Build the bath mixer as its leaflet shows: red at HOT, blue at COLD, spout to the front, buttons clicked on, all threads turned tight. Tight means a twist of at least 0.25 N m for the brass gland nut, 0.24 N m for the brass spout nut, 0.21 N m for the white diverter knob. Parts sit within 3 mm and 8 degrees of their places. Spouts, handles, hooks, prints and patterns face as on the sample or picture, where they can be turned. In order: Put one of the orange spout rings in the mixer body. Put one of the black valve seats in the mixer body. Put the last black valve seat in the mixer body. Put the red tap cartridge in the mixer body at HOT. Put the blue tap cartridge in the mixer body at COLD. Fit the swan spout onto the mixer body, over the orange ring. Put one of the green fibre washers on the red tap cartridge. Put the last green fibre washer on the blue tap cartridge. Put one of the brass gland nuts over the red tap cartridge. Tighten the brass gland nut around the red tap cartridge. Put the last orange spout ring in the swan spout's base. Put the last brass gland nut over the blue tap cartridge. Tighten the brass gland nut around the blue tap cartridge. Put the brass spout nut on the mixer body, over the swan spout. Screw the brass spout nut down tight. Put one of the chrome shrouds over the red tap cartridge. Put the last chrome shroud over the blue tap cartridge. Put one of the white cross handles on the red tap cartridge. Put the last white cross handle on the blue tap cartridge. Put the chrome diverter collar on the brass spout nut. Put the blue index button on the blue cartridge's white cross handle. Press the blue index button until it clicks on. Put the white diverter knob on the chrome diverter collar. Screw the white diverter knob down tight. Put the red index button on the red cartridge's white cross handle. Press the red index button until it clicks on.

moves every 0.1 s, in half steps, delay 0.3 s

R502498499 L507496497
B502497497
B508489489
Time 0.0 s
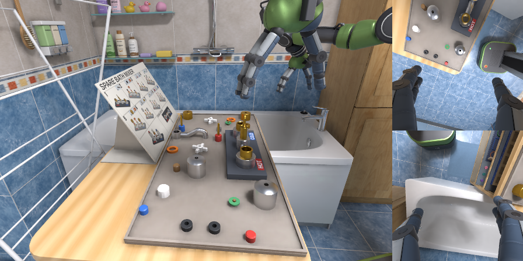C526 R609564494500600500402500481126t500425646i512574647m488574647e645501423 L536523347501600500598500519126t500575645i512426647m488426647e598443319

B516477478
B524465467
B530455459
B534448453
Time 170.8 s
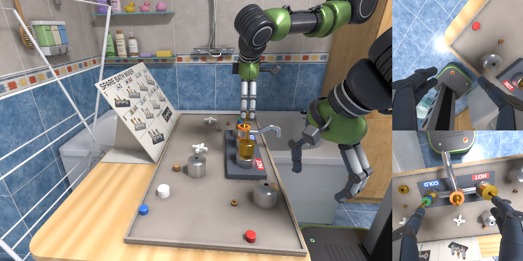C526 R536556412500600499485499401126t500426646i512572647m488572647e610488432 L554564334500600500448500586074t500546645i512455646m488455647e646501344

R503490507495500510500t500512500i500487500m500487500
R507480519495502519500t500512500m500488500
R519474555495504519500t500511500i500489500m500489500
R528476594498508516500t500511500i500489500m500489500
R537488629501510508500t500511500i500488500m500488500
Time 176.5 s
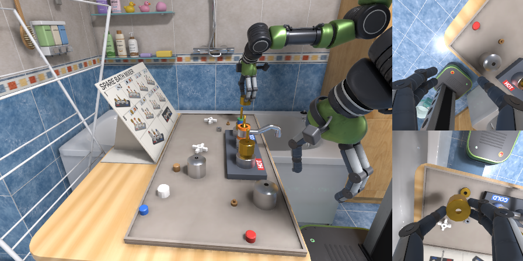C526 R547562466500600500533500406036t500473645i512526647m488527647e640500452 L554564334500600500448500586074t500546645i512455646m488455647e646501344

R467440386498404501500
R469446392498404501500
R472458406498414501500
R478470425498424501500
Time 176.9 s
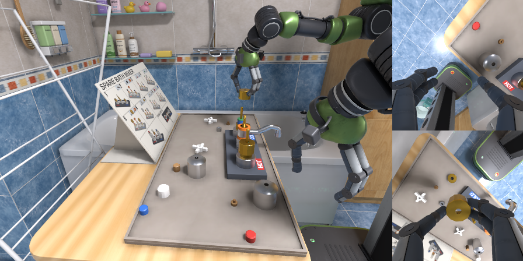C526 R542551448501600500575500434036t500473645i512526647m488527647e640500450 L554564334500600500448500586074t500546645i512455646m488455647e646501344

R485490450498446501500
R492504469498466501500
R499510485498482501500
hold
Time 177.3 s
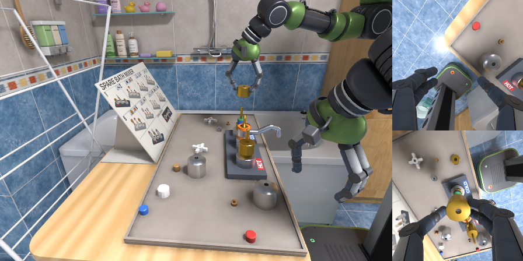C526 R537545434501600500596499473036t500473645i512526647m488527647e638499449 L554564334500600500448500586074t500546645i512455646m488455647e646501344

hold
hold
hold
Rt500515496i500486496m500487497
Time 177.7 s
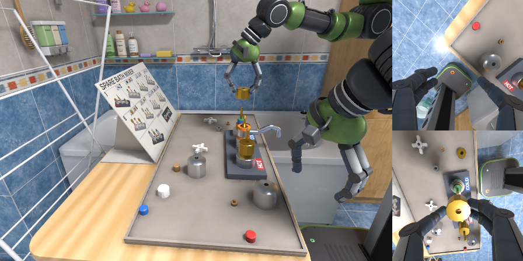C526 R537547431501600500599499484036t500473645i512526647m488527647e638499449 L554564334500600500448500586074t500546645i512455646m488455647e646501344

hold
hold
R504506509502500499500
R505518518505500496500
R506534521
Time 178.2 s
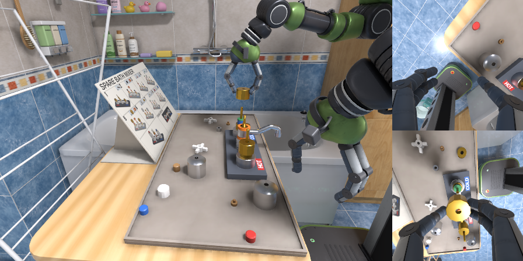C526 R537547431500600500599499485036t500473645i512526647m488527647e638499449 L554564334500600500448500586074t500546645i512455646m488455647e646501344

R505546519505500496500
R503556514
R503558507
R503554503
